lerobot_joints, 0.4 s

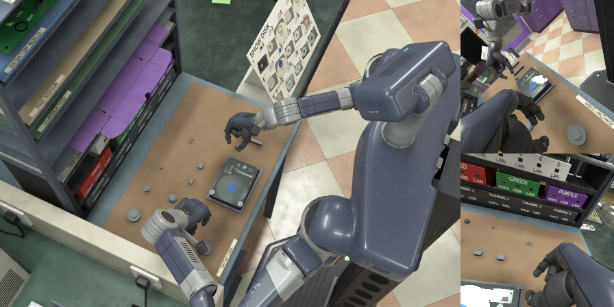R joints 72 33 -109 118 6 -72 73, 427 -96 959, 8 35 -93, 96 -28 -2, 13, tips 15 27 124, 15 66 126, 6 43 74, -10 40 66, -22 39 60. L joints 63 78 -103 92 114 -68 -80, 403 202 984, 0 0 -100, 18 98 0, 24, tips 15 -27 124, 24 -66 125, 7 -66 125, -10 -40 66, -21 -39 60. Torso joints 691. Base. Camera 129 654 2359, 18 -45 -88, -91 -42 3
{"right_j1.pos": 71.7, "right_j2.pos": 32.7, "right_j3.pos": -109.2, "right_j4.pos": 117.8, "right_j5.pos": 6.1, "right_j6.pos": -71.7, "right_j7.pos": 73.5, "right_grip.pos": 13, "right_thumb_x.pos": 14.9, "right_thumb_y.pos": 26.8, "right_thumb_z.pos": 124.4, "right_index_x.pos": 15.1, "right_index_y.pos": 65.8, "right_index_z.pos": 125.7, "right_middle_x.pos": 5.9, "right_middle_y.pos": 43.3, "right_middle_z.pos": 74.4, "right_ring_x.pos": -9.8, "right_ring_y.pos": 40.4, "right_ring_z.pos": 65.9, "right_little_x.pos": -21.5, "right_little_y.pos": 38.9, "right_little_z.pos": 59.7, "left_j1.pos": 63.0, "left_j2.pos": 77.7, "left_j3.pos": -103.0, "left_j4.pos": 91.7, "left_j5.pos": 114.3, "left_j6.pos": -67.6, "left_j7.pos": -80.4, "left_grip.pos": 25, "left_thumb_x.pos": 15.3, "left_thumb_y.pos": -27.3, "left_thumb_z.pos": 124.0, "left_index_x.pos": 24.3, "left_index_y.pos": -66.4, "left_index_z.pos": 125.2, "left_middle_x.pos": 6.6, "left_middle_y.pos": -66.2, "left_middle_z.pos": 124.7, "left_ring_x.pos": -9.8, "left_ring_y.pos": -40.2, "left_ring_z.pos": 66.0, "left_little_x.pos": -21.0, "left_little_y.pos": -38.9, "left_little_z.pos": 59.8, "t1.pos": 691.4, "forward.pos": 0.0, "left.pos": 0.0, "turn_left.pos": 0.0}

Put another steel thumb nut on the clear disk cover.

{"right_j1.pos": 86.2, "right_j2.pos": 40.6, "right_j3.pos": -117.8, "right_j4.pos": 117.3, "right_j5.pos": 18.5, "right_j6.pos": -51.1, "right_j7.pos": 69.5, "right_grip.pos": 4, "right_thumb_x.pos": 15.2, "right_thumb_y.pos": 33.7, "right_thumb_z.pos": 123.1, "right_index_x.pos": 15.4, "right_index_y.pos": 57.2, "right_index_z.pos": 123.8, "right_middle_x.pos": 5.9, "right_middle_y.pos": 43.4, "right_middle_z.pos": 73.0, "right_ring_x.pos": -9.8, "right_ring_y.pos": 40.4, "right_ring_z.pos": 64.6, "right_little_x.pos": -20.6, "right_little_y.pos": 38.9, "right_little_z.pos": 58.3, "left_j1.pos": 62.9, "left_j2.pos": 77.7, "left_j3.pos": -103.0, "left_j4.pos": 91.7, "left_j5.pos": 114.3, "left_j6.pos": -67.6, "left_j7.pos": -80.4, "left_grip.pos": 25, "left_thumb_x.pos": 15.6, "left_thumb_y.pos": -26.7, "left_thumb_z.pos": 124.0, "left_index_x.pos": 24.2, "left_index_y.pos": -66.3, "left_index_z.pos": 125.2, "left_middle_x.pos": 6.3, "left_middle_y.pos": -66.7, "left_middle_z.pos": 124.7, "left_ring_x.pos": -9.9, "left_ring_y.pos": -40.3, "left_ring_z.pos": 65.2, "left_little_x.pos": -20.8, "left_little_y.pos": -38.8, "left_little_z.pos": 59.8, "t1.pos": 691.4, "forward.pos": 0.0, "left.pos": 0.2, "turn_left.pos": 0.0}
